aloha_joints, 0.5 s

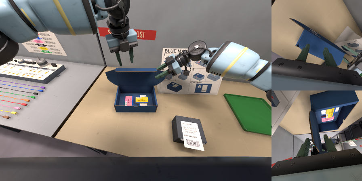R joints 110 42 -90 80 -49 58 -65, 590 -124 186, 6 76 -65, -100 1 -7, 45. L joints 134 16 -97 77 -74 86 -100, 558 45 283, 14 -7 -99, 32 -94 11, 45. Torso joints 448. Base. Head 0 48. Camera 168 0 510, 67 0 -74, 0 -100 0
[2.342, 0.272, -1.696, 1.346, -1.292, 1.509, -1.747, 0.41, 1.927, 0.725, -1.576, 1.399, -0.862, 1.009, -1.142, 0.41, 0.448, 0.000, 0.000, 0.000, -0.002, 0.838]

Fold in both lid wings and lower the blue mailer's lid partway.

[2.263, 0.534, -1.700, 1.251, -1.101, 1.496, -1.241, 0.41, 2.089, 0.691, -1.708, 1.417, -1.048, 1.127, -0.963, 0.41, 0.447, 0.000, 0.000, 0.000, -0.003, 0.838]
